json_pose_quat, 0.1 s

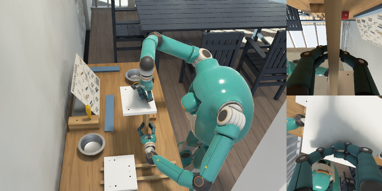R 416 26 373, 0 0 -100, 44 -90 0, 0, tips 0 -9 129, 12 7 131, -12 6 130. L 400 10 143, 2 -100 1, 100 2 5, 11, tips 0 14 145, 12 -15 146, -12 -14 146. Base. Camera 568 958 1283, -11 -72 -68, -99 12 4
{"right": {"position": [0.416, 0.026, 0.373], "rotation": [0.002, 0.974, 0.225, -0.001], "gripper": 0.000, "thumb": [0.000, -0.009, 0.129], "index": [0.012, 0.007, 0.131], "middle": [-0.012, 0.006, 0.130]}, "left": {"position": [0.400, 0.010, 0.143], "rotation": [0.521, 0.505, 0.489, -0.484], "gripper": 0.011, "thumb": [0.000, 0.014, 0.145], "index": [0.012, -0.015, 0.146], "middle": [-0.012, -0.014, 0.146]}, "base": [0.000, 0.000, 0.000]}

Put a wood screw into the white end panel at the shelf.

{"right": {"position": [0.415, 0.025, 0.382], "thumb": [0.000, -0.007, 0.127], "index": [0.012, 0.005, 0.130], "middle": [-0.012, 0.005, 0.129]}, "left": {"position": [0.400, 0.010, 0.144], "rotation": [0.524, 0.507, 0.487, -0.482], "gripper": 0.000, "thumb": [0.000, -0.018, 0.127], "index": [0.012, 0.019, 0.126], "middle": [-0.012, 0.014, 0.131]}}
